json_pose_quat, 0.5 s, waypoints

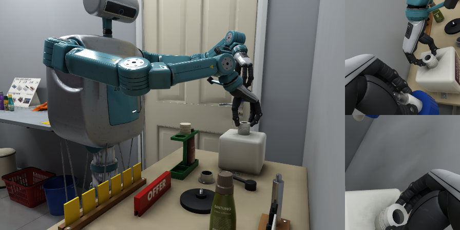R 616 42 162, 0 0 -100, 77 64 0, 32, tips 15 20 124, 21 67 125, 3 66 125. L 569 209 285, 0 0 -100, -67 74 0, 14, tips 16 -30 124, 22 -60 126, 3 -58 126. Base. Camera 759 -811 333, -44 88 -17, 89 45 1
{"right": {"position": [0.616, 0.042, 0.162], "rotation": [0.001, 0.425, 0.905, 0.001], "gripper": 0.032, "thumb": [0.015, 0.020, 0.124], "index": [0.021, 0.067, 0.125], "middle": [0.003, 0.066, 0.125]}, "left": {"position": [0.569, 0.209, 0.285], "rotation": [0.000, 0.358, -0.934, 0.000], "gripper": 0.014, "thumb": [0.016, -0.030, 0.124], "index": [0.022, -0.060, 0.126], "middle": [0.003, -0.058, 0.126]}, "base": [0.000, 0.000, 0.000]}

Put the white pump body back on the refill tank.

{"right": {"gripper": 0.036, "thumb": [0.015, 0.019, 0.124], "index": [0.021, 0.070, 0.125], "middle": [0.003, 0.068, 0.125]}, "left": {"position": [0.569, 0.208, 0.284], "gripper": 0.000, "thumb": [0.017, -0.051, 0.117], "index": [0.020, -0.043, 0.120], "middle": [0.004, -0.052, 0.123]}}
